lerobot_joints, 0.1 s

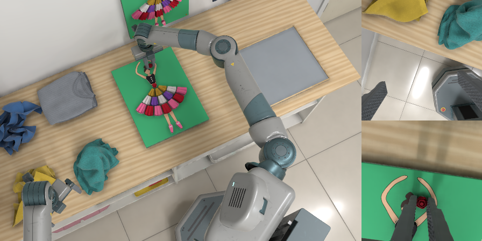R joints 91 36 -104 58 -82 79 49, 761 -374 837, -1 0 -100, -47 -88 0, 19. L joints 123 52 -103 102 -68 98 -130, 561 324 1104, 0 0 -100, 0 -100 0, 128. Torso joints 641. Base. Camera 118 228 2479, 21 -27 -94, -81 -59 -1
{"right_j1.pos": 91.4, "right_j2.pos": 35.6, "right_j3.pos": -104.3, "right_j4.pos": 57.6, "right_j5.pos": -81.6, "right_j6.pos": 79.3, "right_j7.pos": 49.3, "right_grip.pos": 15, "left_j1.pos": 122.6, "left_j2.pos": 51.9, "left_j3.pos": -103.5, "left_j4.pos": 102.5, "left_j5.pos": -68.1, "left_j6.pos": 97.9, "left_j7.pos": -130.2, "left_grip.pos": 100, "t1.pos": 641.2, "forward.pos": 0.0, "left.pos": 0.0, "turn_left.pos": 0.0}

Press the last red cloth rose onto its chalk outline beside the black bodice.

{"right_j1.pos": 91.3, "right_j2.pos": 35.6, "right_j3.pos": -104.3, "right_j4.pos": 57.4, "right_j5.pos": -81.6, "right_j6.pos": 79.3, "right_j7.pos": 49.2, "right_grip.pos": 10, "left_j1.pos": 122.6, "left_j2.pos": 51.9, "left_j3.pos": -103.5, "left_j4.pos": 102.4, "left_j5.pos": -68.1, "left_j6.pos": 97.9, "left_j7.pos": -130.2, "left_grip.pos": 100, "t1.pos": 641.1, "forward.pos": 0.0, "left.pos": 0.0, "turn_left.pos": 0.0}
